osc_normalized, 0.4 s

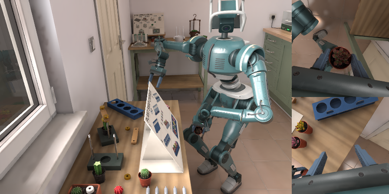R 408 -251 892, 48 7 -87, 14 -99 0, 75. L 283 57 627, -8 -38 -92, 76 -62 19, 54. Base. Camera 1224 983 1475, -47 -78 -41, -84 54 -6

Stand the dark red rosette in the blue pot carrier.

[0.000, 0.000, 0.000, 0.000, 0.000, 0.000, -0.36, 0.111, 0.010, 0.559, 0.195, -0.475, -0.504, 0.07, 0.000, 0.000, 0.000]
